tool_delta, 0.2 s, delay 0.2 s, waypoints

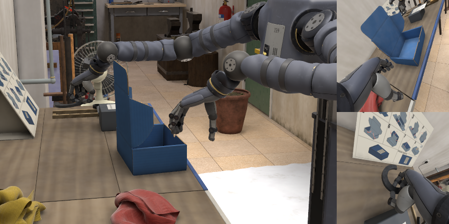R -312 465 1962, 0 100 0, -90 0 44, 5, tips 17 34 106, 18 62 109, 6 45 62, -10 43 56, -22 42 51. L 68 406 1400, -8 100 4, 87 9 -49, 79, tips 15 0 124, 21 -94 125, 4 -94 126, -13 -95 122, -27 -94 107. Base. Camera 1372, 0 24 97, 100 0 0

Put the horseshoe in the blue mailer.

R514482490500500488495t505526480i507471476m500500500r500499500l501499500 L500500500500500500501t500500500m501500500r500500500l499500499 B500500500
